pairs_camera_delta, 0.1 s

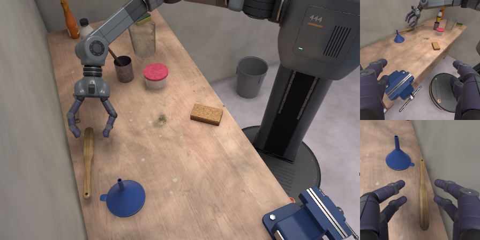R -288 37 947, -4 99 10, -96 -1 -28, 69, tips 22 -44 176, 22 44 176, -22 44 176, -22 -44 176. L 444 68 664, -72 10 68, 44 -71 56, 151, tips 22 88 176, 22 -88 176, -22 -88 176, -22 88 176. Camera 1747, -2 -64 -77

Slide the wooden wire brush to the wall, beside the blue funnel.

R: position x=+22 y=-30 z=-13 rotation rx=+0.1 ry=+0.1 rz=-0.4 grip=+1 thumb thumb_x=+0 thumb_y=-1 thumb_z=+0 index index_x=+0 index_y=+1 index_z=+0 middle middle_x=+0 middle_y=+1 middle_z=+0 ring ring_x=+0 ring_y=-1 ring_z=+0 | L: position x=+0 y=+0 z=-1
